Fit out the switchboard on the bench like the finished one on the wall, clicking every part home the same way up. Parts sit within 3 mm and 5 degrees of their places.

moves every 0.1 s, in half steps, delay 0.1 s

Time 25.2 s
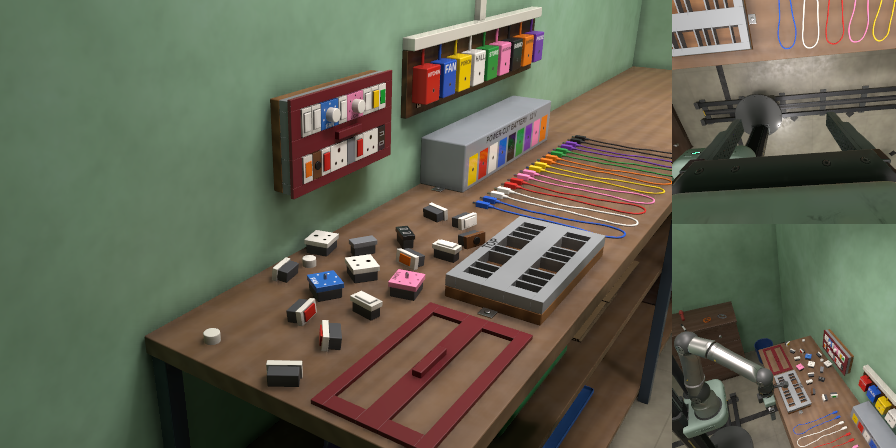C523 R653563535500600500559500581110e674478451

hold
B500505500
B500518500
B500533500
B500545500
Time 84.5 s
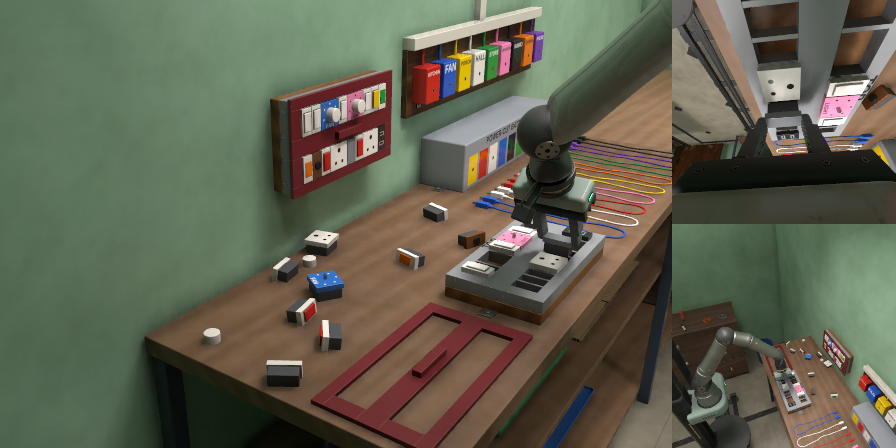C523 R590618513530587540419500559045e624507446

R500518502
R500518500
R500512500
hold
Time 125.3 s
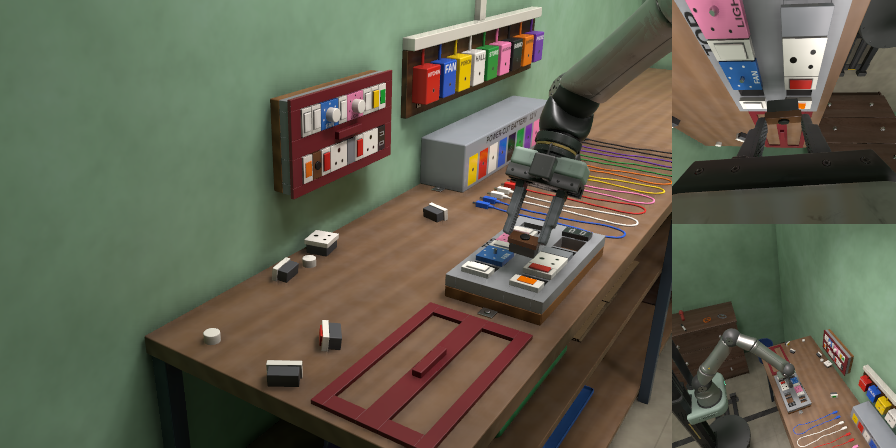C523 R572611495463581455582505443045e619513451

R506536490
R502518498498500500500
hold
hold
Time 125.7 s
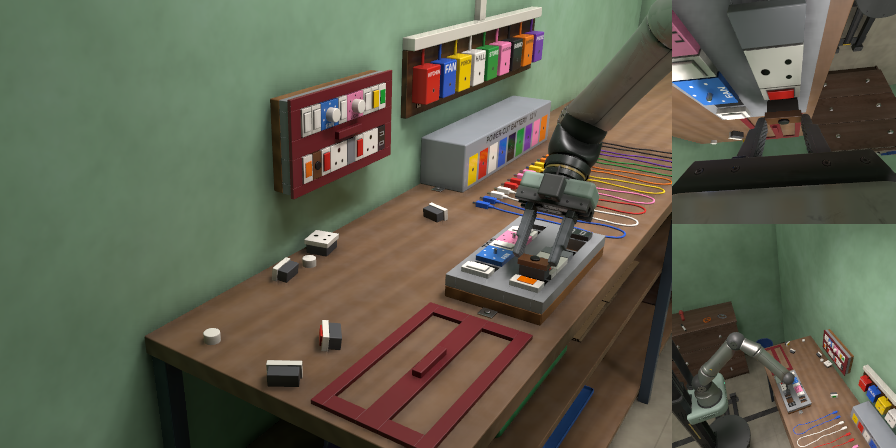C523 R574617492461574446581499441045e618517456

R500506500498500502500
R500514500
R500520502498500502500
R500520500
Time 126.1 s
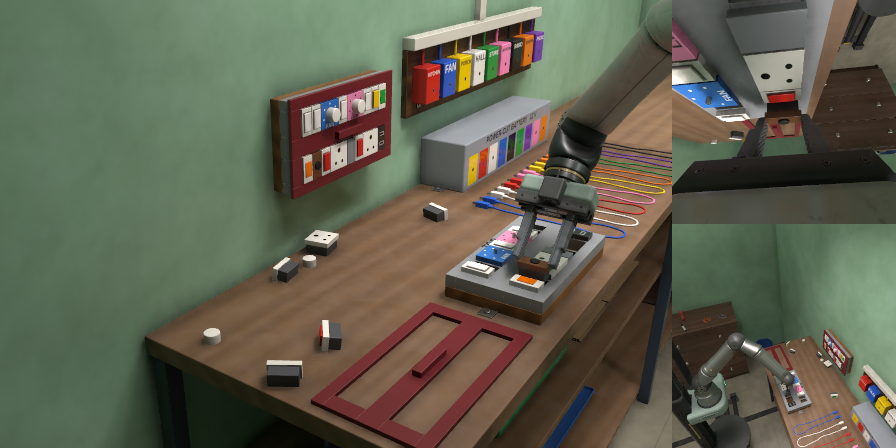C523 R574619492460574445581499441045e617518457

R502512500
hold
R500504500
hold
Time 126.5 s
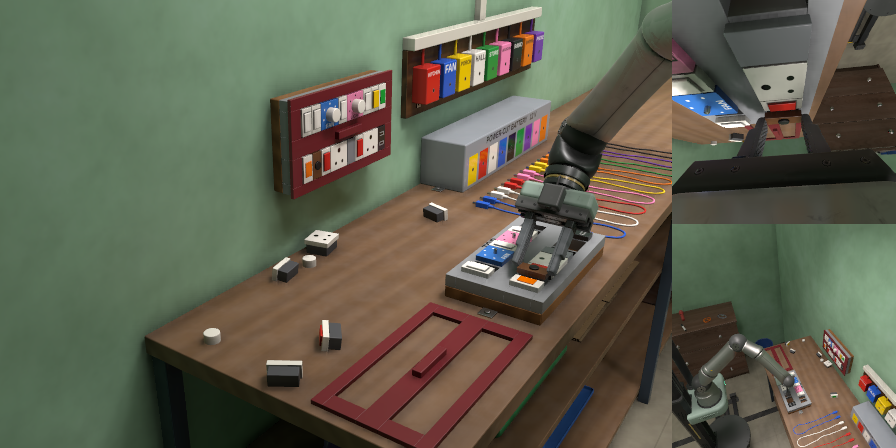C523 R574621492459573445581500441045e617519459

R500504500
R500512500
R500522500e488512504
R500526500e486516504
R500530500
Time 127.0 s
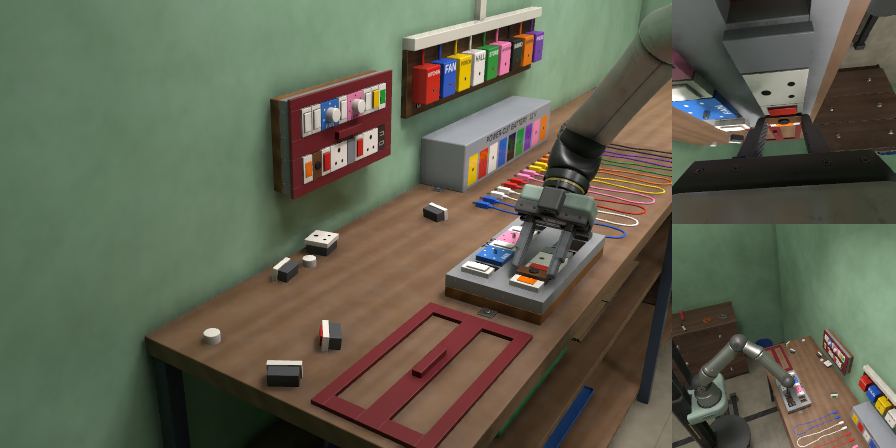C523 R574622492459573444581500441045e616520459

R500528500
hold
R500512500
R500498500
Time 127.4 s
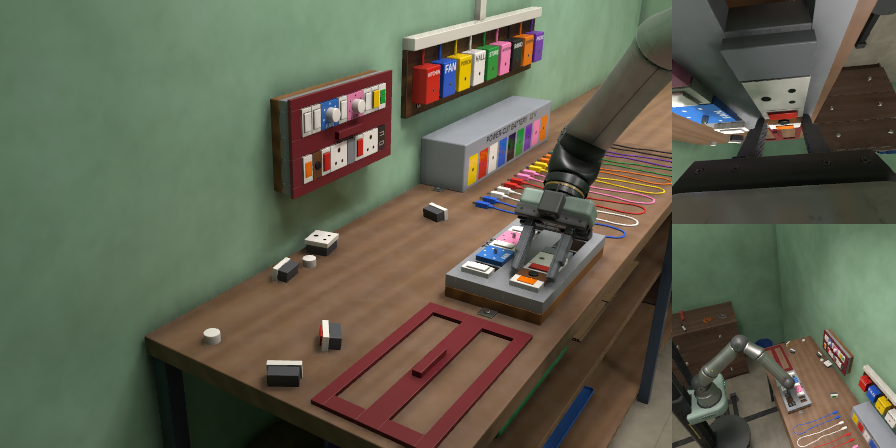C523 R574624492459572444581500441045e615521460

R500494500
hold
hold
R502496500500498500510
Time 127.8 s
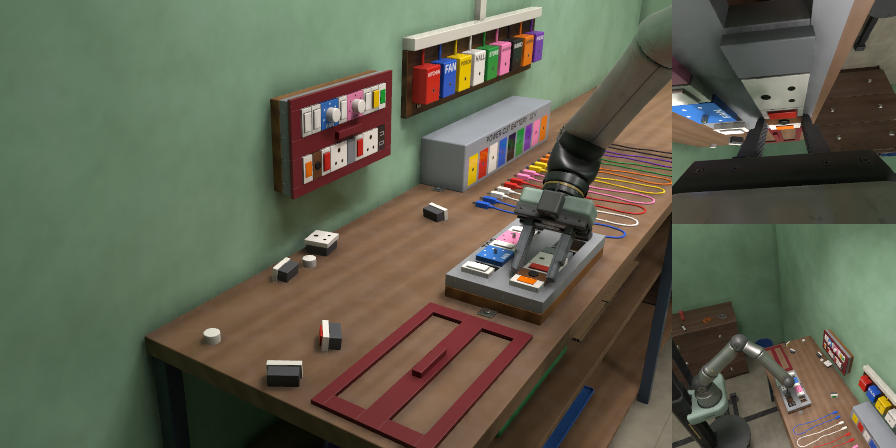C523 R574624492460573445581500441045e616520459

hold
hold
R500496502
R498478506500504498500
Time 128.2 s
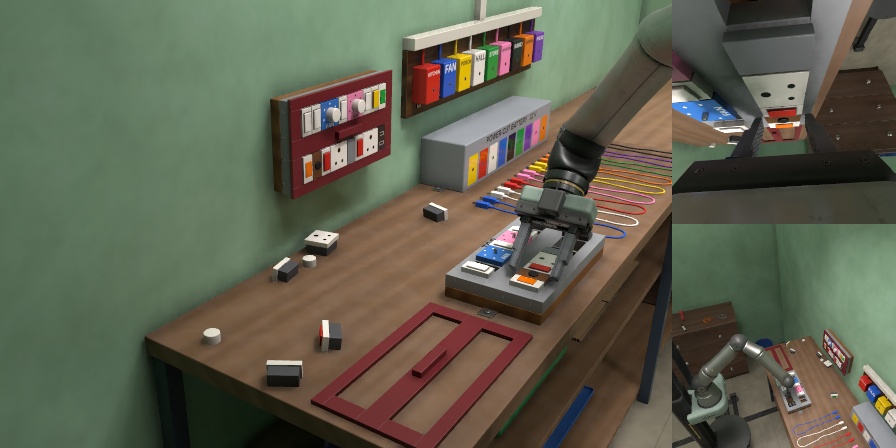C523 R574623492460573445581500441055e616520459

R490462506502510494500
R456466493506522484500
R419482478509534476500
R397496465511540474500
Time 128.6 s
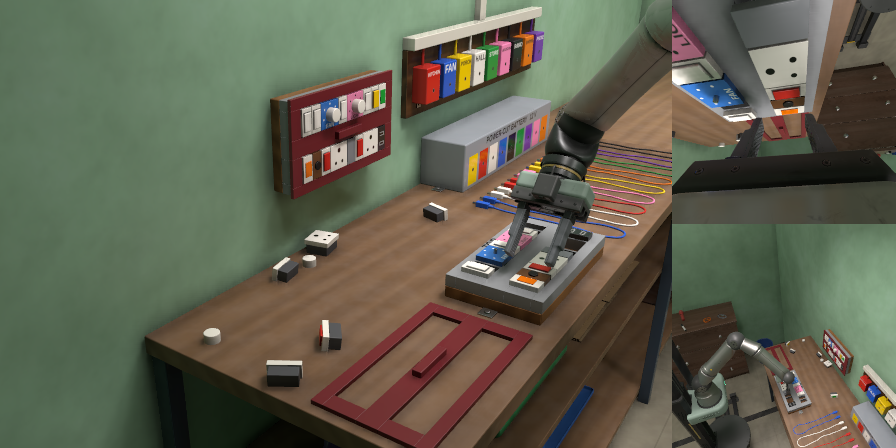C523 R570617492460577450575497434055e616516453

R395504463513544476500
R393508461513544480500
R393510459511542482500e452512431
R393514459510540486500e448522432
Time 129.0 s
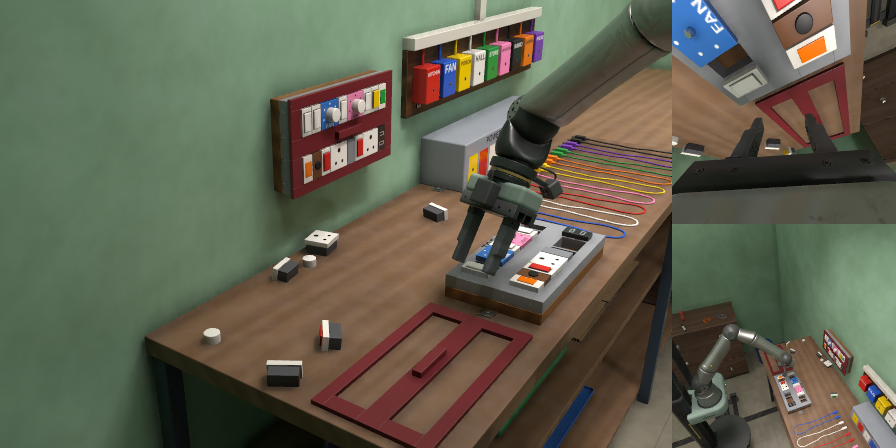C523 R546617484462587470549492413055e608515438

R393514459512536488500
R393512461510534492500
R393512459508532494500
R399512461508526496500
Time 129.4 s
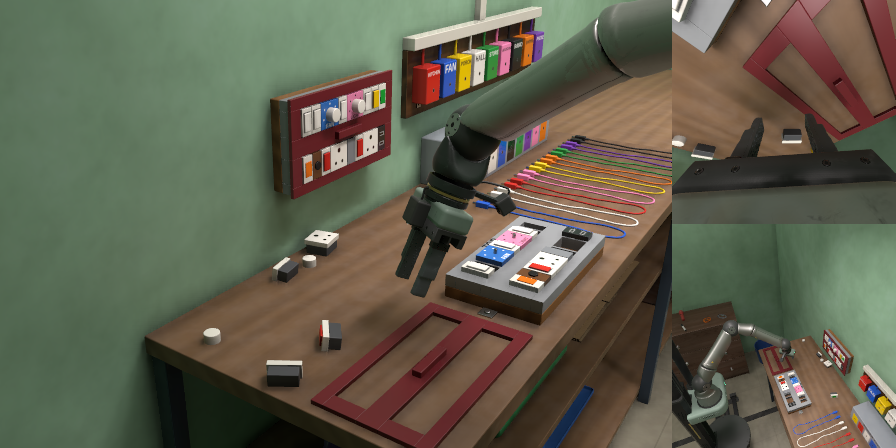C523 R522620475464593487522495403055e597521424

R403510463506520496500
R419508472504514498500
R439506478502508500500
R468502487
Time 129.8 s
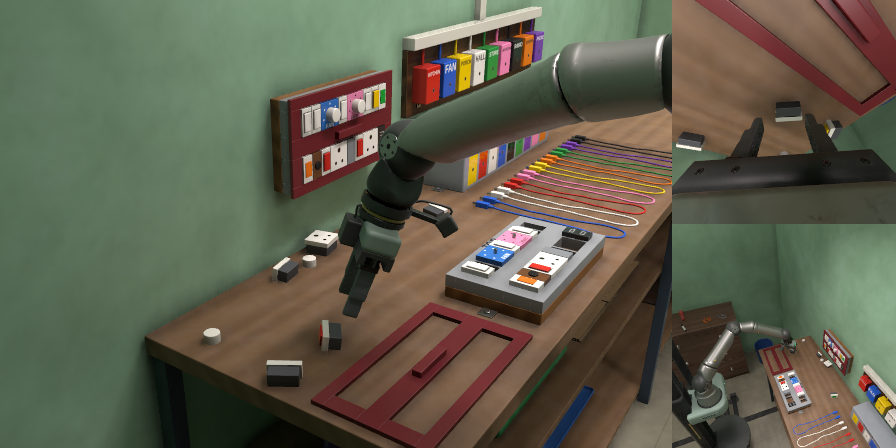C523 R501622467466594497506500400055e587533415

hold
R500498502
hold
R500504500500500500503
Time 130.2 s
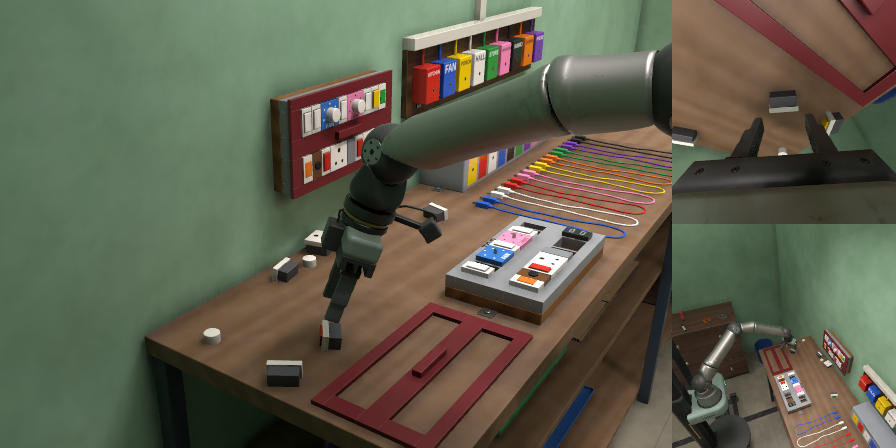C523 R497622465466594498505500400055e585535415

R498518500
R492534500
R492540500
R494538500
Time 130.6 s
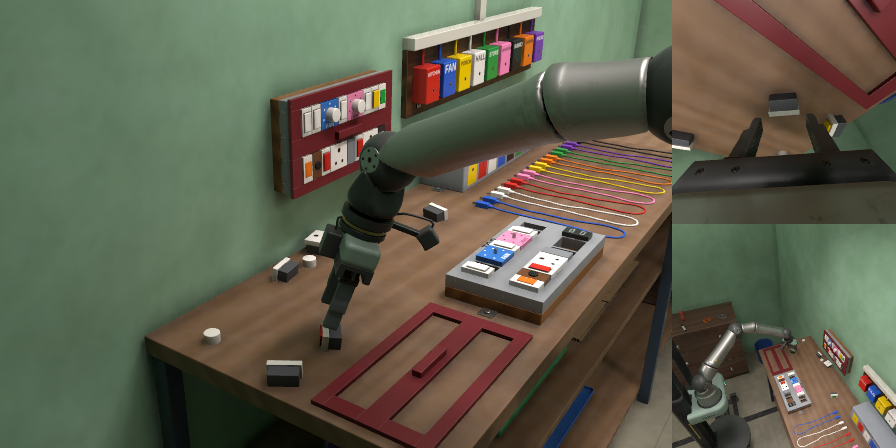C523 R496626465466594498505500400058e584538416

R494530500
R494524500500502500500
R496516498
R498512498
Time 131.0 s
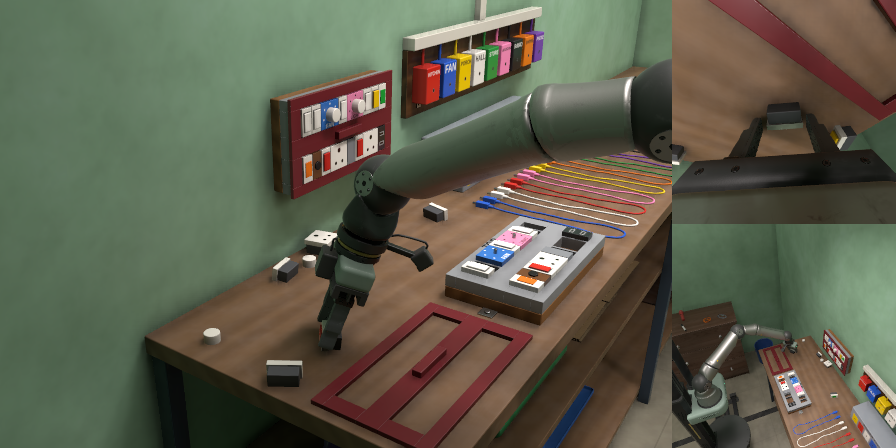C523 R495633465466594498504500400058e581542416

hold
hold
hold
R500500500502500500460
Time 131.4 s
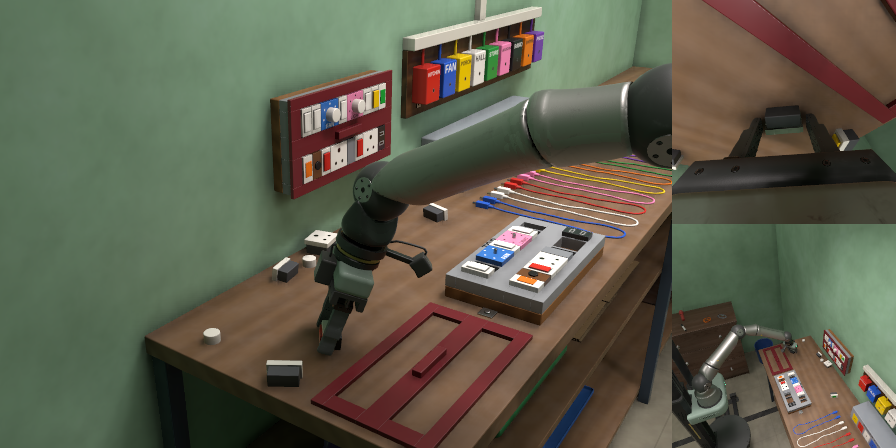C523 R495634465466594498504500400058e581542416

R500500500502500500460
R500500500500500500490
R500500500500500500490
R502490502500498500490e500498496
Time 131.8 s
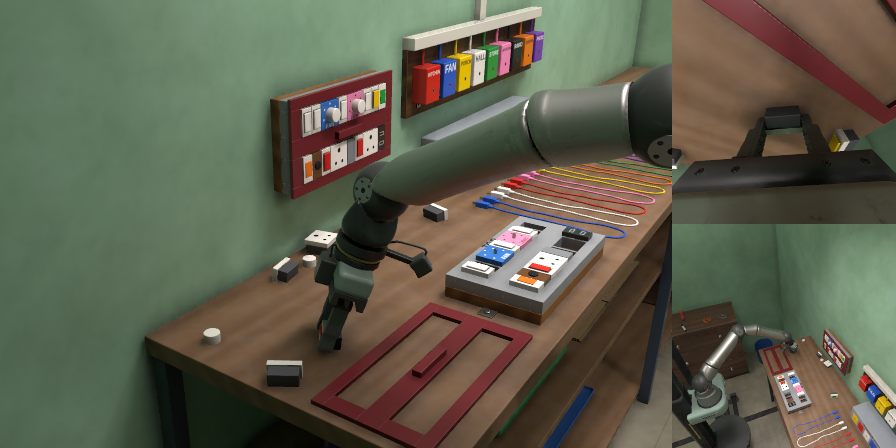C523 R495634465466594499504500400045e581542416

R508470504500494500500
R522464515500482498500
R537472531500462496500
R547484541500448494500
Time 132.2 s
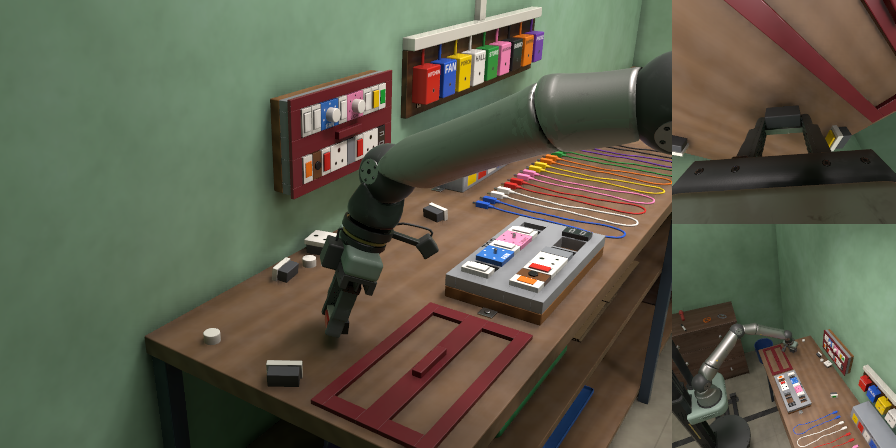C523 R498629467467594496515501401045e583539417

R553494546500440496500
R555500548498438498500
R555508550498438500500
R549514543498442502500
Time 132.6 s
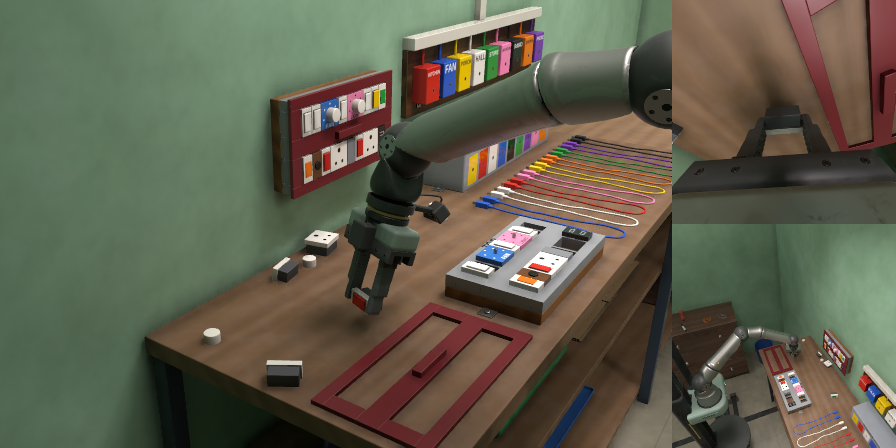C523 R510628478474595482557500418045e586537431

R541518535496452504500
R527522527496466502500
R514528514498482500500
R504524504500494500500
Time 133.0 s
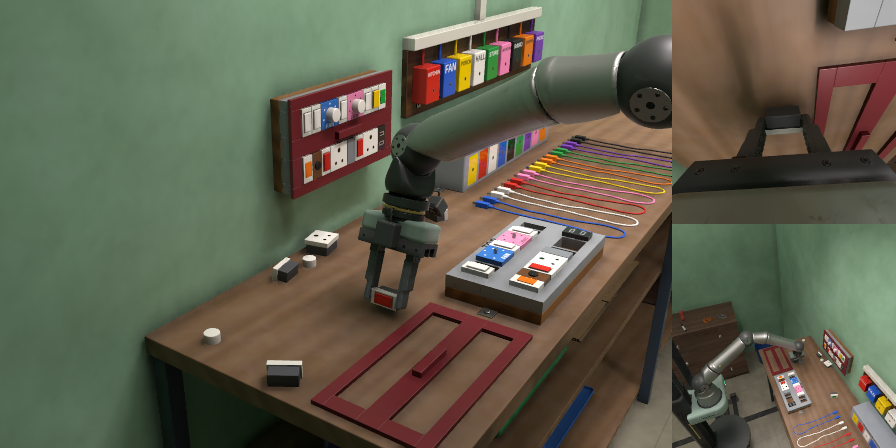C523 R518632485480594472580500441045e589540443

R502510500
hold
hold
hold
R500500500500500500511
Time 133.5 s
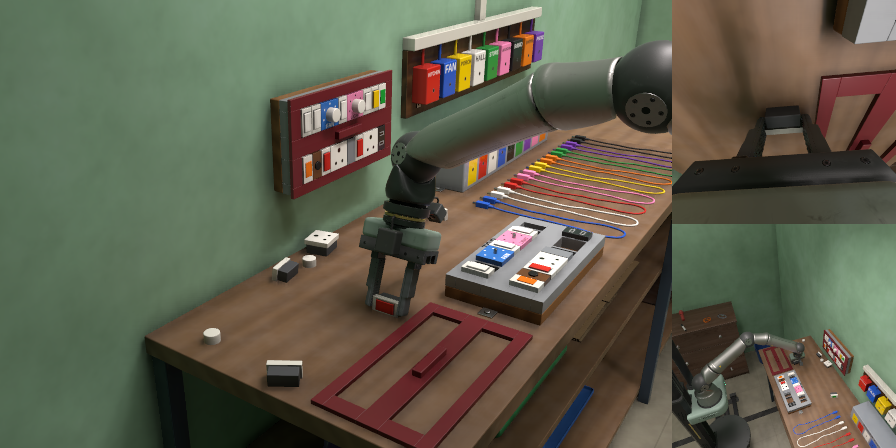C523 R518634485480594472581500441045e588541444

R500502500
hold
hold
hold
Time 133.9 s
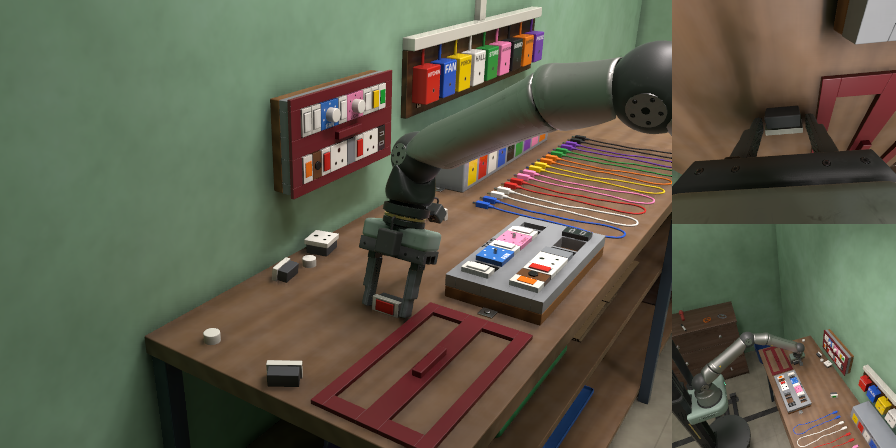C523 R518635485480594472581500442056e588542444

hold
R500488502504500498500e496496486
R502470502510500494500
R500466498523500483500
R498474496541500469500
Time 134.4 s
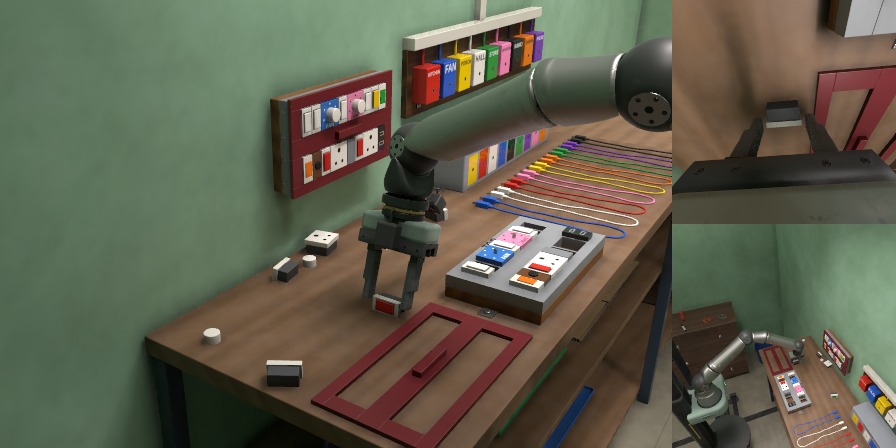C523 R518630486484596478581500441056e588540441

R492482490555500460500
R490484488563500456500
R490486488563500456500
R488486488561500456500
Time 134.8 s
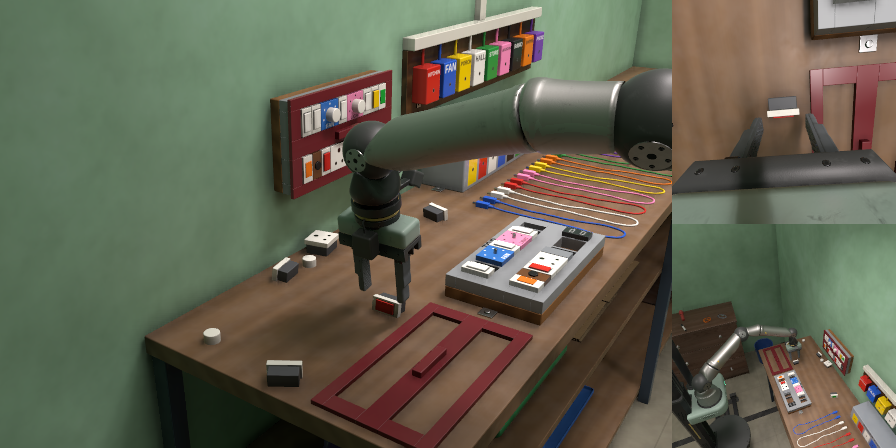C523 R517626483514597519581500441056e580545422

R488486486553500461500
R488486484543500469500
R492486488529500481500
R496494494512500490500
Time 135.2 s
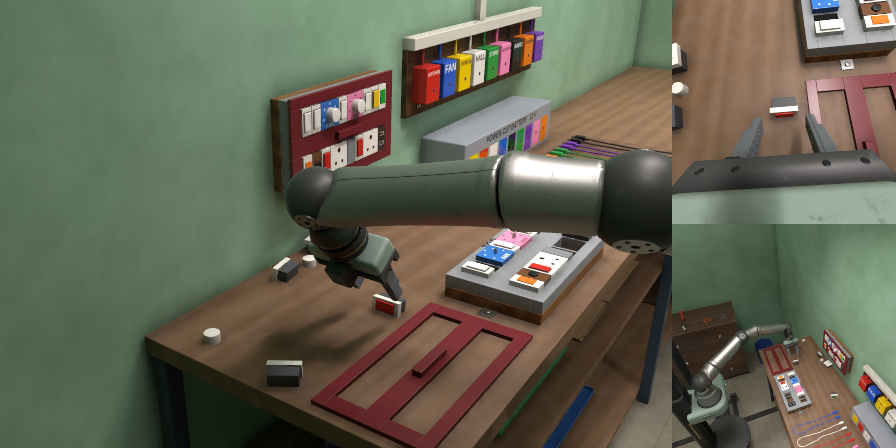C523 R514623480537578551581500441056e574562411

hold
hold
hold
hold
R506518508500500500503
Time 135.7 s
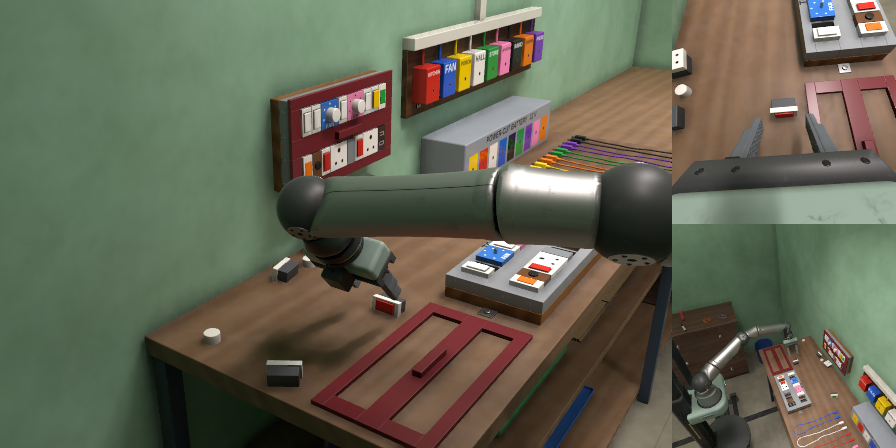C523 R514622480539575554581500441056e573565411

R510534516
R510540516
R510534514
R510528512
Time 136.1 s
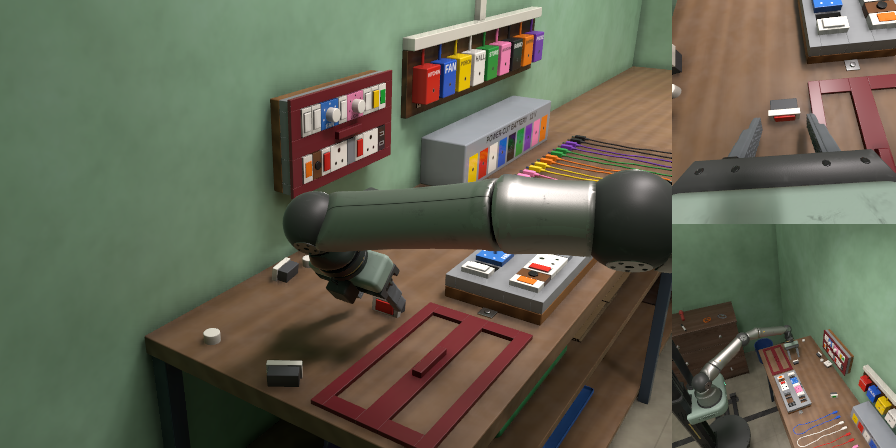C523 R516629483539575553581500441059e572567411

R506522510
R504516506
R504510504
hold
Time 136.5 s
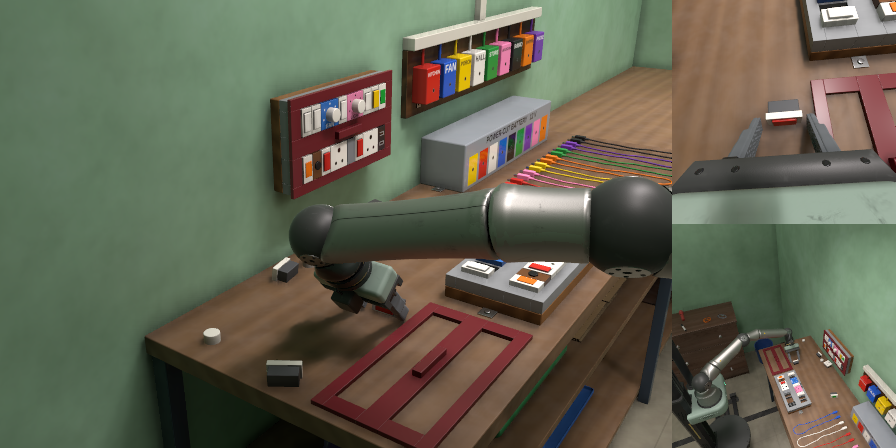C523 R517633485539575553581500441059e572569411

hold
hold
R500500500500500500460
R500500500500500500460
R500500500500500500460
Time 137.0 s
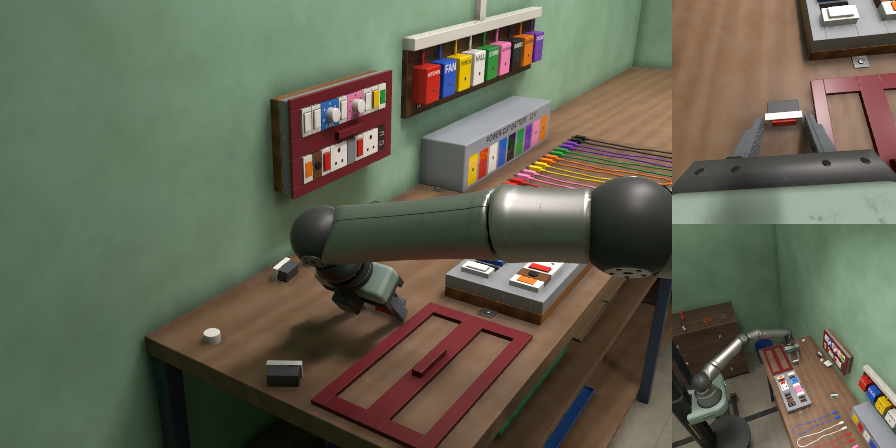C523 R518634485539575554581500441045e572569411

R500500500500500500490
R500488498500500502490
R502466496498500504490
R520448503488500508500e512442486
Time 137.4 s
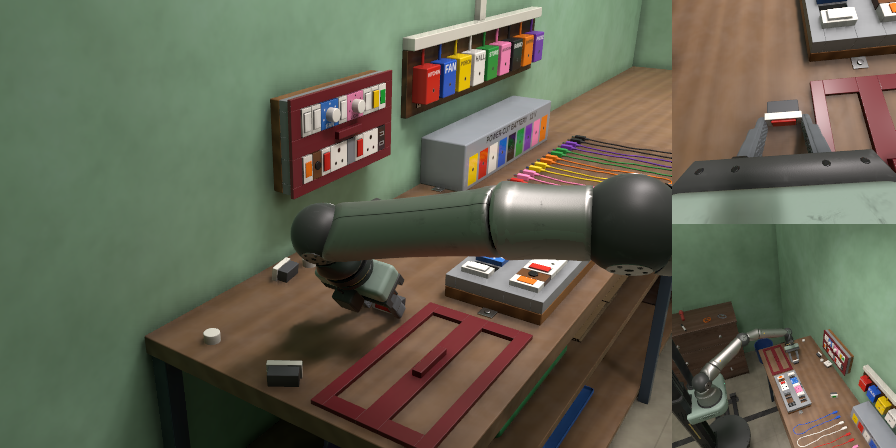C523 R518632485538576553581501441045e572568411

R550444517475500517500
R573450528465500525500
R589460535459500529500
R593468541457500531500
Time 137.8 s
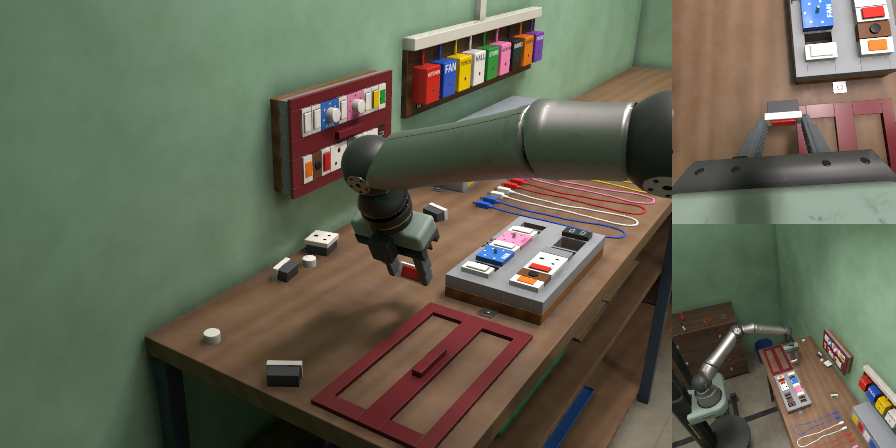C523 R530620489526590536581500442045e579547409

R597472541457500531500
R597476541457500531500
R597480543457500531500
R597484545457500531500
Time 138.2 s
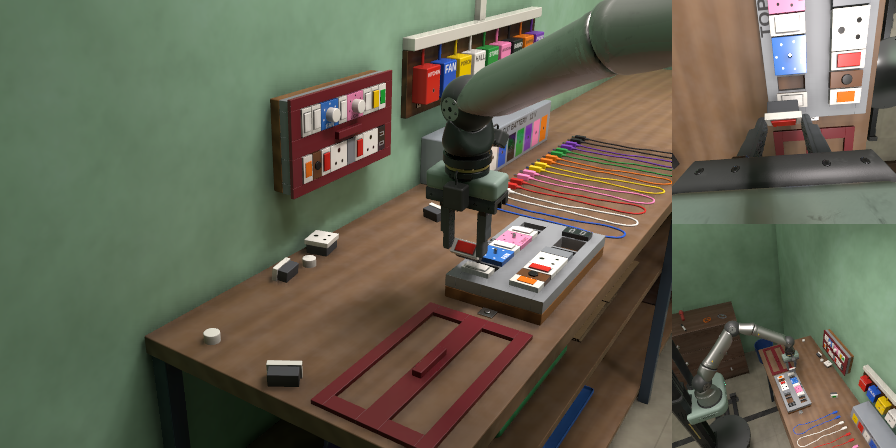C523 R551615498502600505581501442045e596522425

R597488545455500531500
R597490543455500531500
R599494545457500531500e555510598
R595502543457500531500e547526599
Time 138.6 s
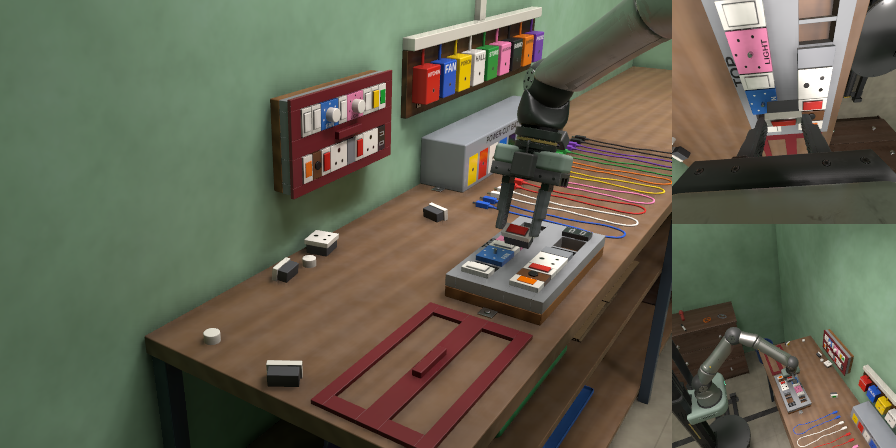C523 R573612508479593472581501441045e612515447

R587510540461500529500e545540599
R571518534469500523500e536542583
R547528521480500513500
R524528511490500506500
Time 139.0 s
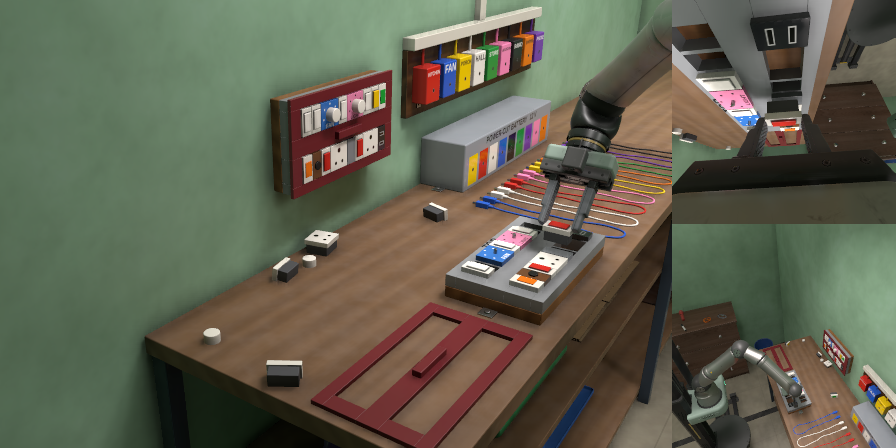C523 R591615516461577449581501441045e622523467

R508514504496500502500
hold
hold
R500506498
R500512498
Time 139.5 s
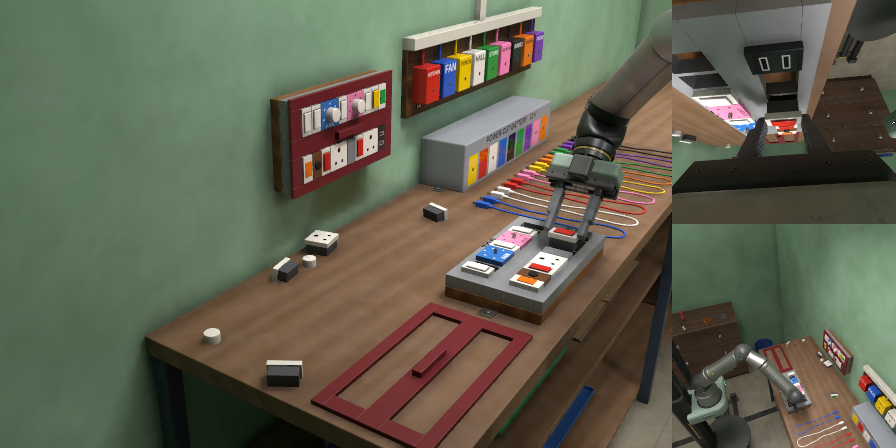C523 R592618517460574446581500441045e623526472

R500518500
R500520502
R500514500
hold
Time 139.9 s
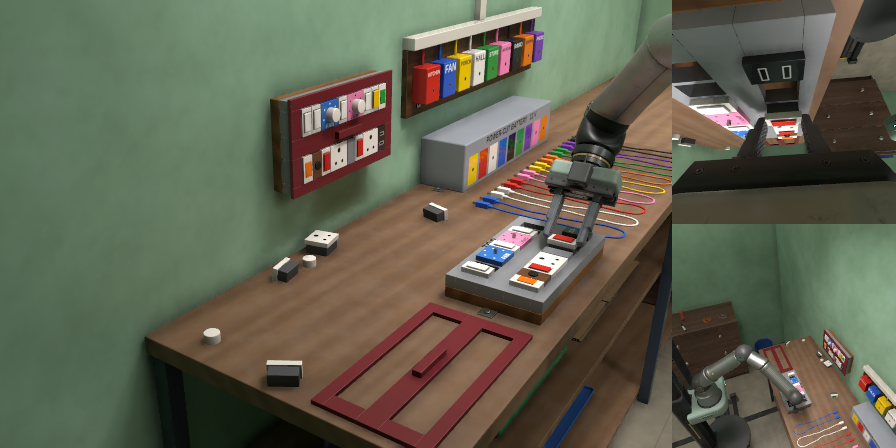C523 R592621517460574446581500441045e622528473

R500504500
hold
R500506500
R500514500
R500524500
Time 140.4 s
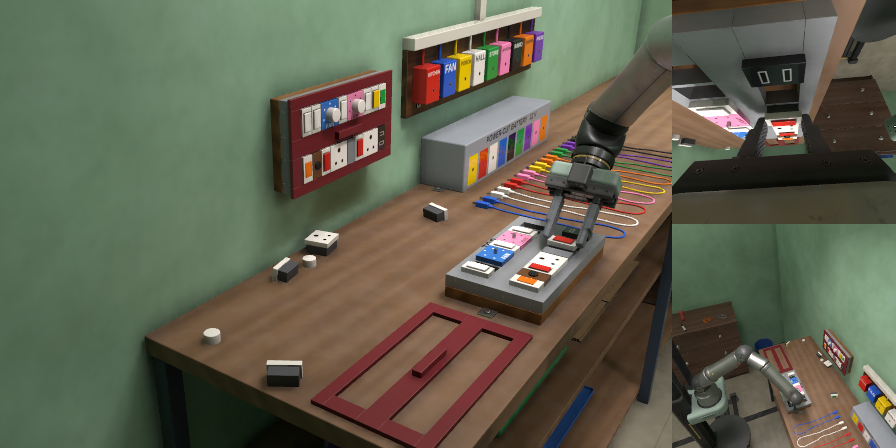C523 R592621517460574446581501441045e623528473

R500528500
R500530500
R500532500
hold
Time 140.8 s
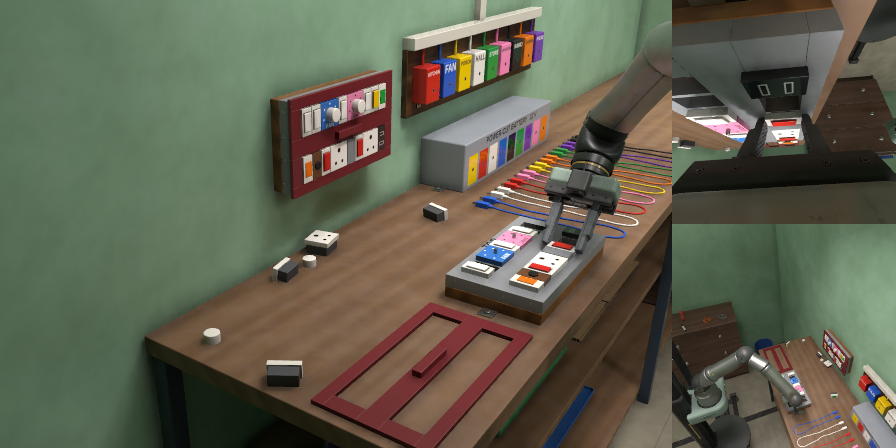C523 R592624517459573446581501441045e622530475

R500512500
R500496498
R500494498
hold
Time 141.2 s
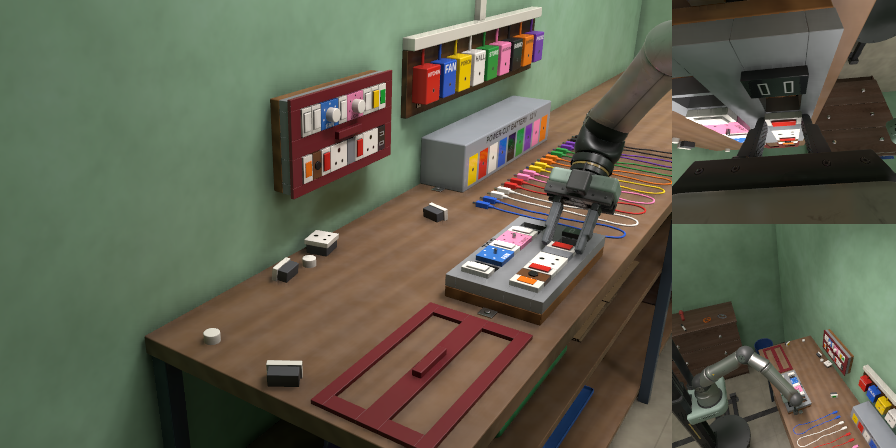C523 R592624517460574446581501441045e622529474

hold
R502494500500498500510
R502496500
hold
R500494502
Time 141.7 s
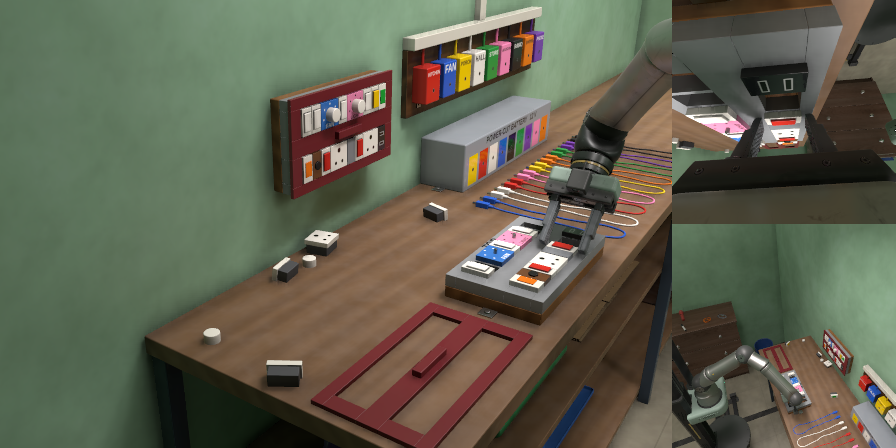C523 R592623517460575447581501441055e622529474

R502478512504498500500
R501462524512494502500
R487468542532482507500
R468480557552468509500
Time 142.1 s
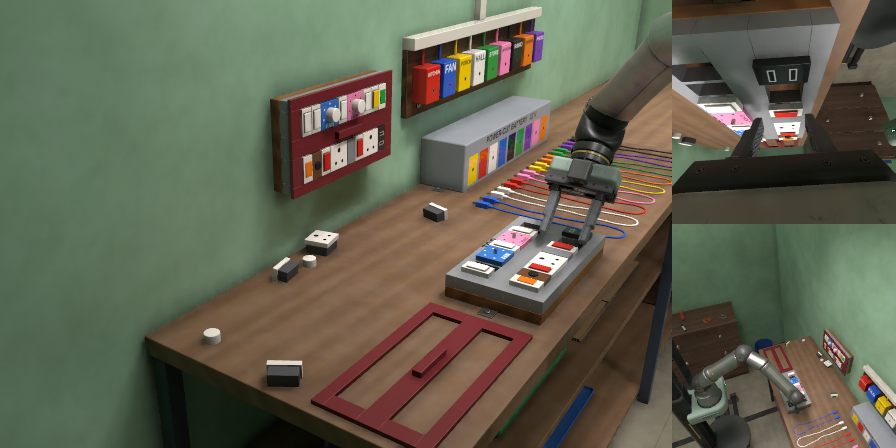C523 R593619520461577449582504443055e623527473

R456492565562460510500
R452500567566458508500
R446506568566456502500
R442508570566454496500e465506477
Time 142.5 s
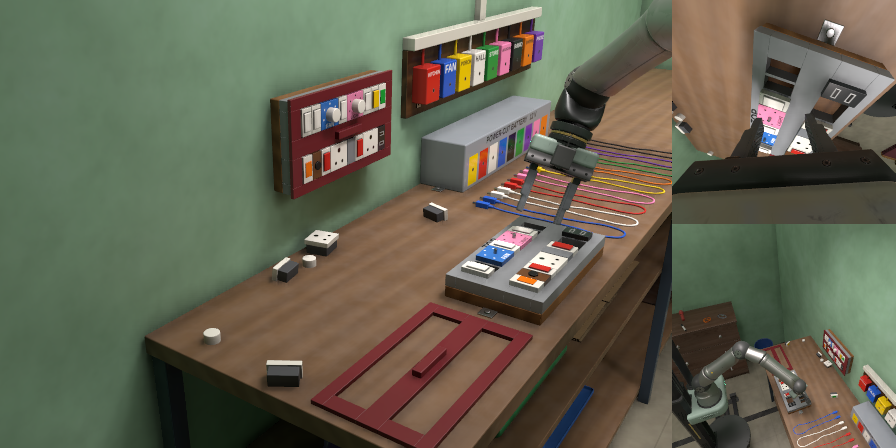C523 R584616533466591476593529476055e621523468

R440512574564452492500e459516481
R438514578564452488500
R434516584562454484500
R429516588559456480500
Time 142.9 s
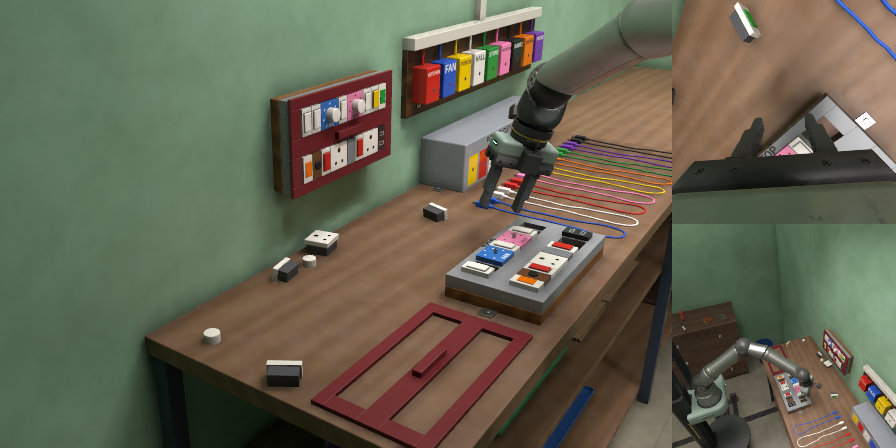C523 R571618550473596512594523525055e613527464

R430516586549462479500
R434514582539472481500
R446510570526482487500
R458508553514490492500
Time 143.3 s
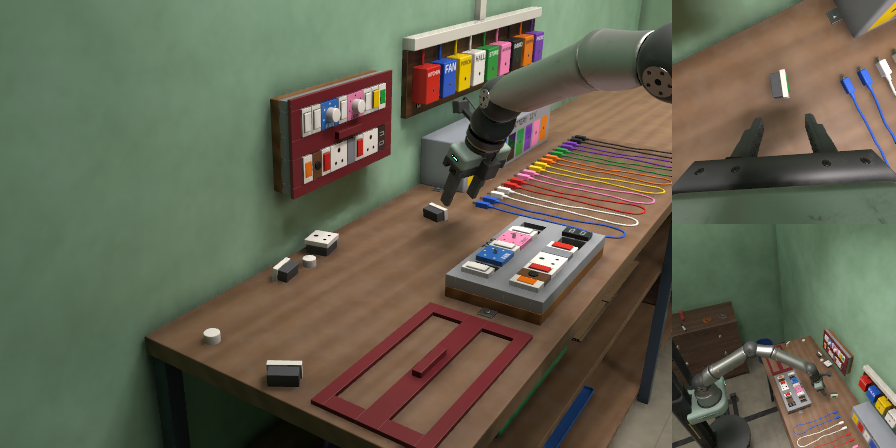C523 R555621569480590539583494555055e603541467

R481504529
R494504510
hold
hold
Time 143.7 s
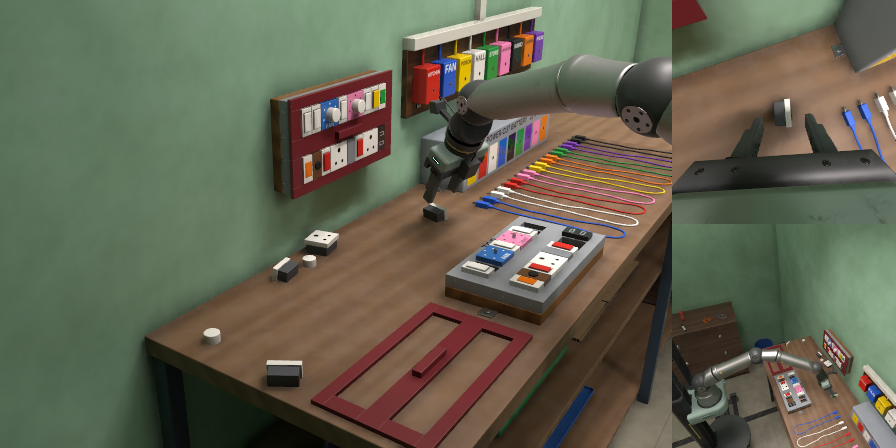C523 R550622576481588544580488558055e602551472

hold
hold
R498522506500500500486
R496542512
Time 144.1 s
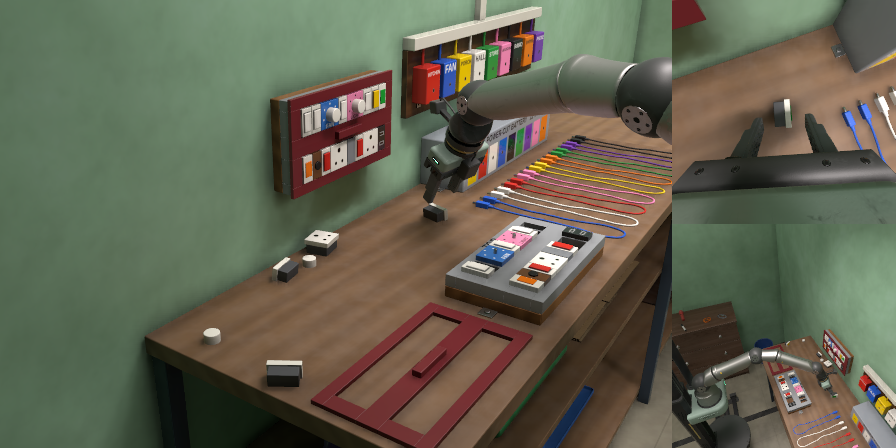C523 R550622576481588544581488558055e602551472

R494546514
R494536510
R496526506500500502500
R500516506
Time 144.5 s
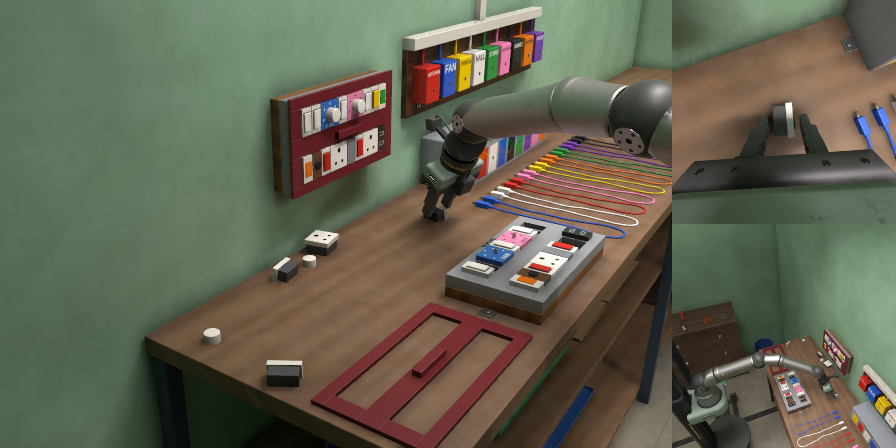C523 R548632579481588544581488558041e601559475

R500508504
hold
hold
hold
R502500500500500500460
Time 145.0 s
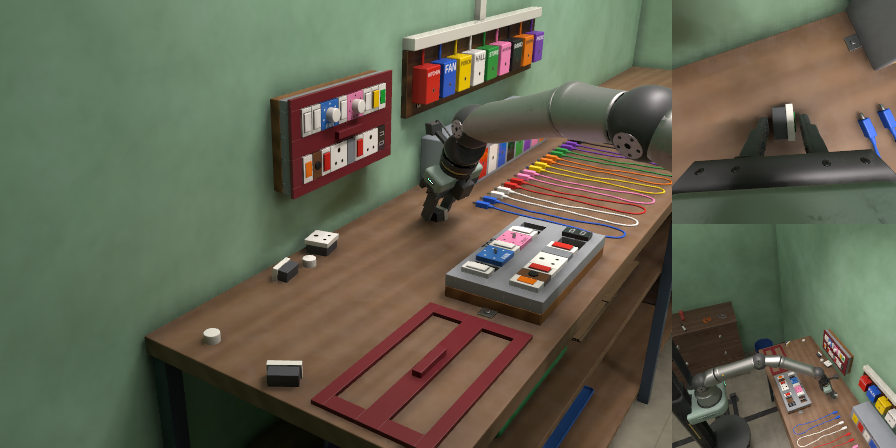C523 R548633579480588544581489558041e602560476

hold
hold
hold
R502488496500502500500
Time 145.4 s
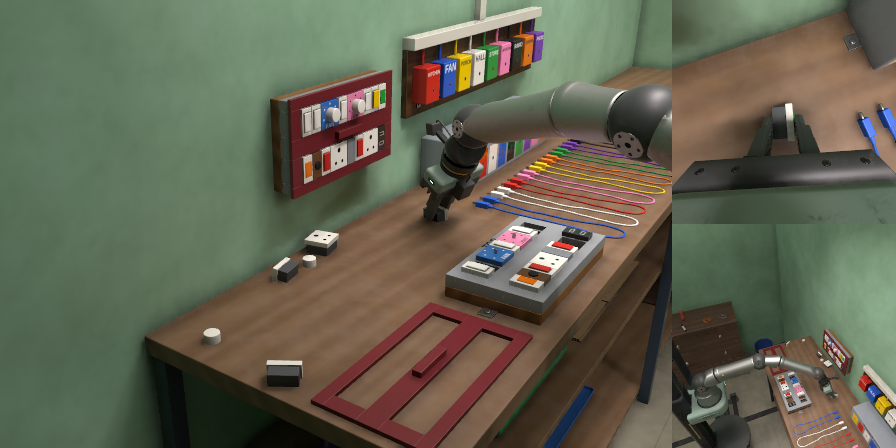C523 R548633579480588544581489558028e602560476

R506470490500508500500
R515468480500522500500
R523484469498540498500
R527498465498550498500e459494449
